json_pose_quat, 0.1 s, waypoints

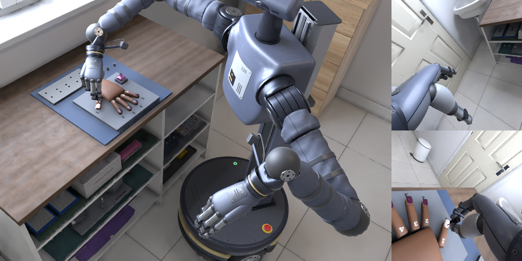R 564 -220 80, 10 18 -98, 27 94 20, 6, tips 15 36 125, 23 57 125, 6 57 126, -10 43 56, -22 42 51. L 351 458 232, 0 0 -100, -100 0 0, 96, tips 15 12 123, 21 -106 124, 4 -106 125, -13 -107 122, -28 -104 102. Base. Camera 622 866 1032, -27 -63 -73, -95 31 8
{"right": {"position": [0.564, -0.220, 0.080], "rotation": [0.038, 0.140, 0.985, 0.094], "gripper": 0.006, "thumb": [0.015, 0.036, 0.125], "index": [0.023, 0.057, 0.125], "middle": [0.006, 0.057, 0.126], "ring": [-0.010, 0.043, 0.056], "little": [-0.022, 0.042, 0.051]}, "left": {"position": [0.351, 0.458, 0.232], "rotation": [0.000, 0.707, -0.707, 0.000], "gripper": 0.096, "thumb": [0.015, 0.012, 0.123], "index": [0.021, -0.106, 0.124], "middle": [0.004, -0.106, 0.125], "ring": [-0.013, -0.107, 0.122], "little": [-0.028, -0.104, 0.102]}, "base": [0.000, 0.000, 0.000]}

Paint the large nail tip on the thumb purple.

{"right": {"position": [0.563, -0.219, 0.077], "rotation": [0.040, 0.140, 0.985, 0.094], "gripper": 0.000, "thumb": [0.016, 0.045, 0.122], "index": [0.022, 0.051, 0.123], "middle": [0.006, 0.053, 0.125], "ring": [-0.010, 0.044, 0.056], "little": [-0.021, 0.041, 0.051]}}
